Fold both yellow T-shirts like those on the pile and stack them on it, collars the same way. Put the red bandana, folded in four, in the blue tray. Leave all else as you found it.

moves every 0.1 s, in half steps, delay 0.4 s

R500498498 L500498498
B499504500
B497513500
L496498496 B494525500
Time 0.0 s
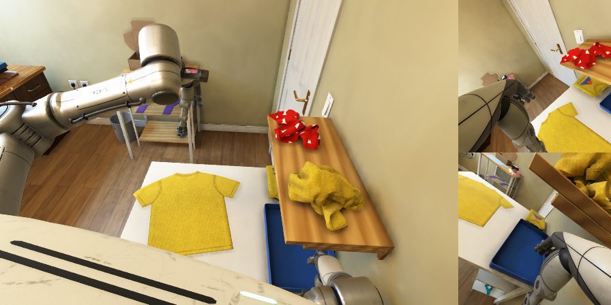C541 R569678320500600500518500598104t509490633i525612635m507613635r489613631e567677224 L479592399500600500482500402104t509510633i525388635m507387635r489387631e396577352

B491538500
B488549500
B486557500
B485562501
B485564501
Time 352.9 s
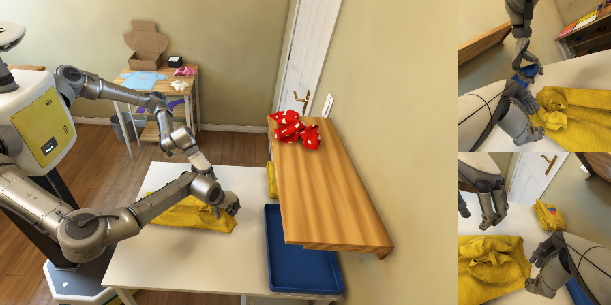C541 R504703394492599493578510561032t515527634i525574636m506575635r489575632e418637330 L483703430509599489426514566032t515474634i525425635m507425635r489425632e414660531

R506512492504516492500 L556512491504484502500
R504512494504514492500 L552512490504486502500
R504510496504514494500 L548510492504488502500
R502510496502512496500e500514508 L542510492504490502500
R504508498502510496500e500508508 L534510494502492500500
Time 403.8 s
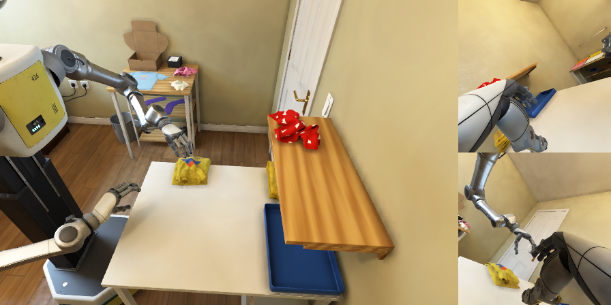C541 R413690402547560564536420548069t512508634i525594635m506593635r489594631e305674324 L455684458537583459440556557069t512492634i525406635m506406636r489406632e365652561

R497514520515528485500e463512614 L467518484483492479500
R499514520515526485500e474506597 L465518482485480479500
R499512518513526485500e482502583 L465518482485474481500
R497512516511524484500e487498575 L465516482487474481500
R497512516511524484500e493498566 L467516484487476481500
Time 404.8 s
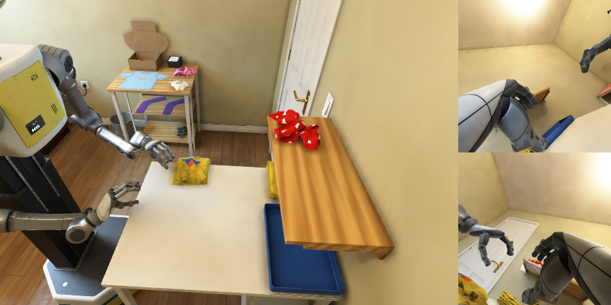C541 R415696411583524549518403516069t512508634i525594635m506593635r488594631e290682373 L438692451569545443468589533069t512492634i525406635m506406636r489406632e318683520

R498504510506512492500e505500522 L477512487489480485500
R498504508504510494500e505500514 L479512487491482486500
R500502504e504500506 L480510489491484486500e492494458
Re502500502 L482508491491486488500e495496476
R500500502500500500500 L486508491492486490500e497498482
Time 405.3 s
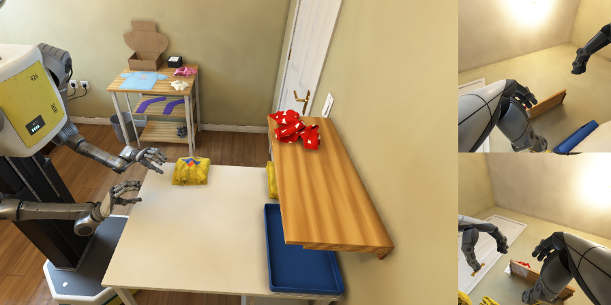C541 R415698414592513538511401506069t512508634i525594635m506593635r488594631e292681383 L432695449584529454477596518069t512492634i525406635m506406636r489406632e304684492

L488508491494488492500e499498482
L488506493494490494500e501498488
L490504496496492494500e500498492
hold
hold
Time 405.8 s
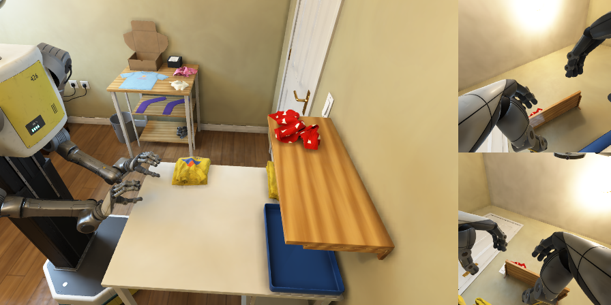C541 R415698415594509533508400504069t512508634i525594635m506593635r488594631e293682385 L427697446593514466487599506069t512492634i525406635m506406636r489406632e301683480

hold
hold
hold
R500500498 L500500498
L502500498
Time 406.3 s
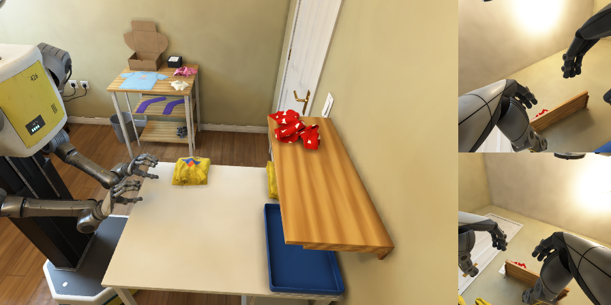C541 R415698415594508533508400504069t512508634i525594635m506593635r488594631e293681385 L425698445596508472492600502069t512492634i525406635m506406636r489406632e302683478

hold
hold
hold
Le500502508
Le501504520
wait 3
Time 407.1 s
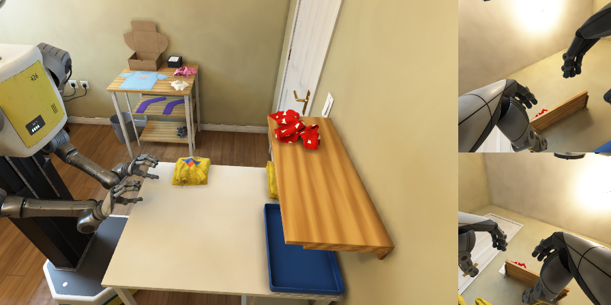C541 R415699415594509533508400504069t512508634i525594635m506593635r488594631e293682385 L426698445596509472492600503069t512492634i525406635m506406636r489406632e302683478

hold
B499503499
B497510496
B495520492
B493530488
L498500508498500500500 B491539485
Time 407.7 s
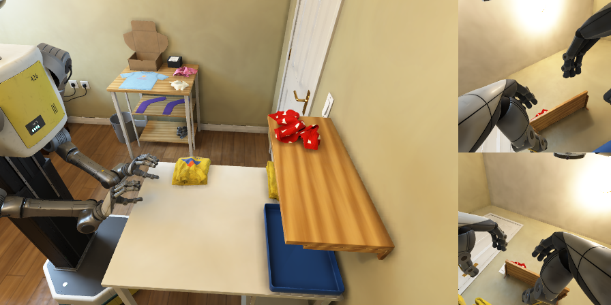C541 R415699415594509533508400504069t512508634i525594635m506593635r488594631e293682385 L426698445596509472492600503069t512492634i525406635m506406636r489406632e302683481

B488548481
B487555478
B486561476
B485565475
B484568473
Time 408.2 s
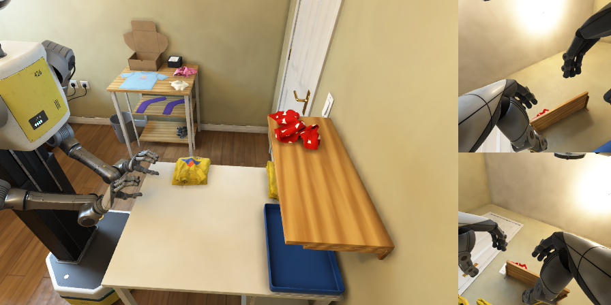C541 R413699422595508530508400503069t512508634i525594635m506593635r488594631e289682398 L424698451595509469492600503069t512492634i525406635m506406636r489406632e301683493

B484569473
B484569473
B484567473
B485563474
B486559477
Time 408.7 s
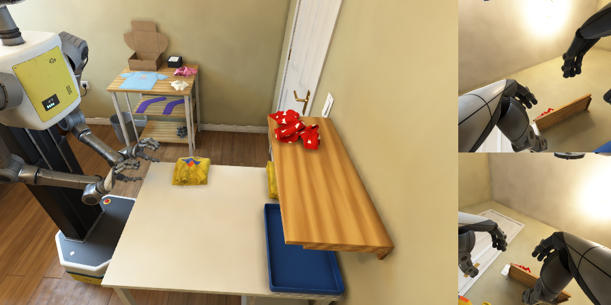C541 R406699448597508521508400503069t512508634i525594635m506593635r488594631e281682432 L420698476592508461492600503069t512492634i525406635m506406636r489406632e302683526

B488552480
B489545483
B491536486
B493526489
L498498496 B496516493
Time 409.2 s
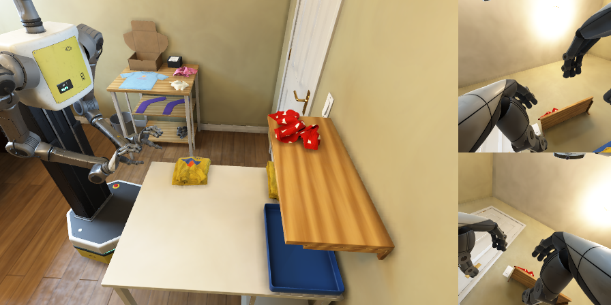C541 R402698474599508512508400502069t512508634i525594635m506593635r488594631e276682470 L418698501587508452492600504069t512492634i525406635m506406636r489406632e305683562

B499507496
B501507494
B503514486
B505526474
B507536464
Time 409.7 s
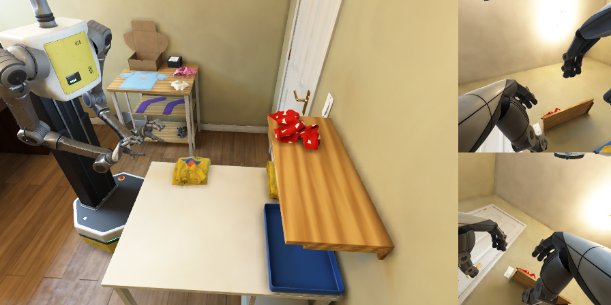C541 R401698487599509507508400502069t512508634i525594635m506593635r488594631e274682489 L418698513585508448493600504069t512492634i525406635m506406636r489406632e308683579

B508546455
B510553448
B512559441
B514563436
B515567432
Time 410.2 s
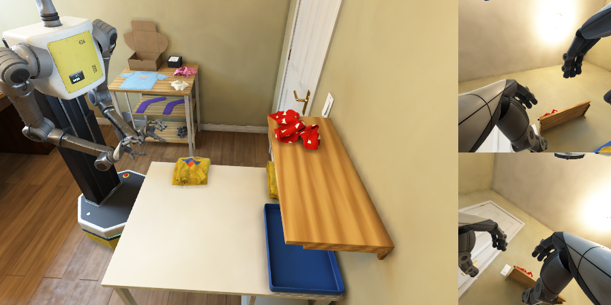C541 R402699489600508501508400501069t512508634i525594635m506593635r488594631e277682501 L422698514581509442493600505069t512492634i525406635m506406636r489406632e317683588

B515569431
B515569431
B515567432
B514564435
B513559441
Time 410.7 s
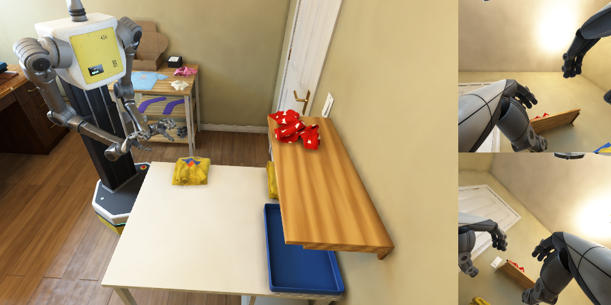C541 R408698497597508479508400499069t512508634i525594635m506593635r488594631e288682535 L433698517567508426494600506069t512492634i525406635m506406636r489406632e346683612

B511553448
B509545455
B507536463
B505526473
B502516485
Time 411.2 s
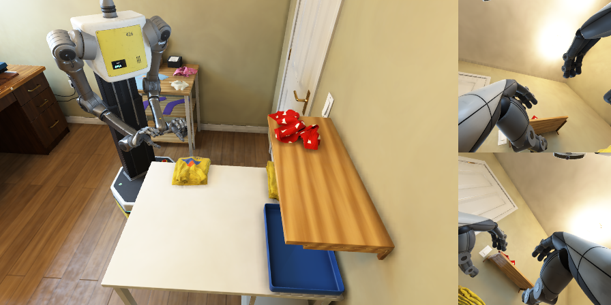C541 R418699503590509456508400497069t512508634i525594635m506593635r488594631e310682568 L446698517547508412496600507069t512492634i525406635m506406636r489406632e384683629

B501507493
B502509492
B504520484
B507534473
B510545464
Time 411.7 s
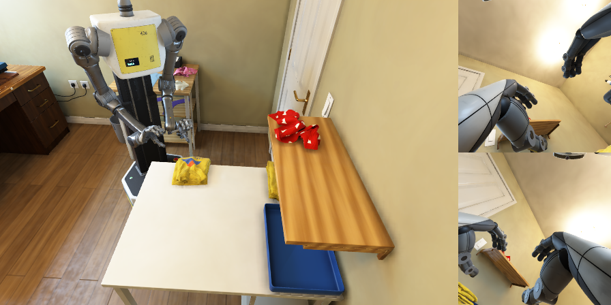C541 R423699505584509446508400496069t512508634i525594635m506593635r488594631e323682583 L453699516537508407496600508069t512492634i525406635m506406636r489406632e404683635

B512555456
R504500500 B514561451
B515564448
B515563448
B514560451
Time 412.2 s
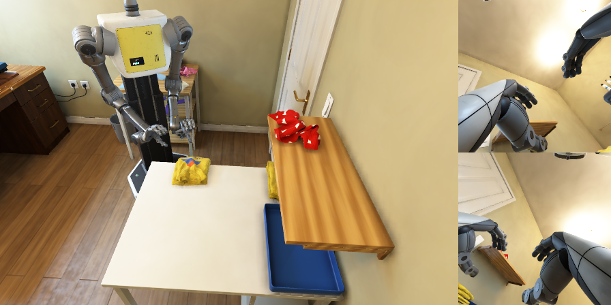C541 R427698507580508440507400496069t512508634i525594635m506593635r488594631e335682592 L458698515530508405497600508069t512492634i525406635m506406636r489406632e420683637

B513554456
B511546463
B508536471
B505523481
hold
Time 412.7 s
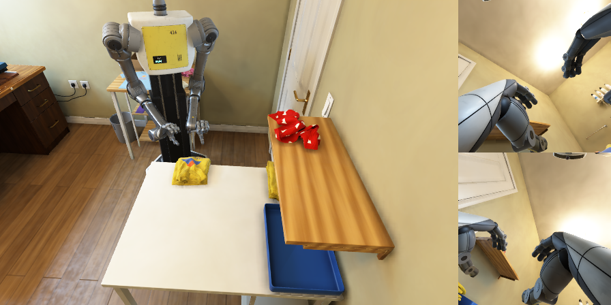C541 R443699510567509427507400494069t512508634i525594635m506593635r488594631e366682610 L474698512512508401498600508069t512492634i525406635m506406636r489406632e458683639

hold
hold
R498506504 L498506504 B500501499
R504516508e488502493 L504518506e518504499
R502526510e477506487 L502528506e528506497
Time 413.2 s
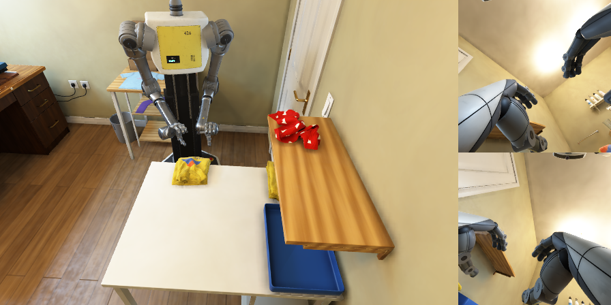C541 R451699509560509421506400494069t512508634i525594635m506593635r488594631e383682617 L482699509503508400499600508069t512492634i525406635m506406636r489406632e477683637

R498532510500500500500e473508481 L498532506e534508496
R492540508e473508477 L492538506e532508491
R492542508e473510473 L492542506
R494546506e477510469 L494546504502502498500
R494548504502500500500e489510469 L496548502
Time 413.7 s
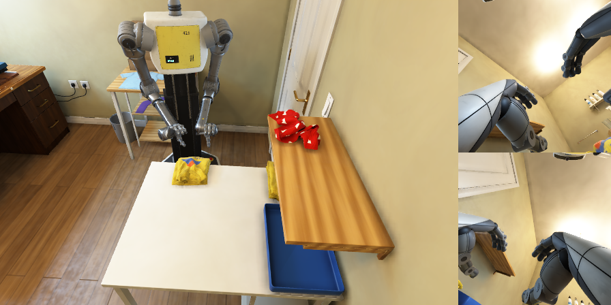C541 R450702511560508421506400494069t512508634i525594635m506593635r488594631e381682615 L482702510503508400499600508069t512492634i525406635m506406636r489406632e480684637

R496548500 L496548500
R496548498 L496548498500500500500
R494546492 L496546494
R494542490 L495542488
R495538486 L495538486
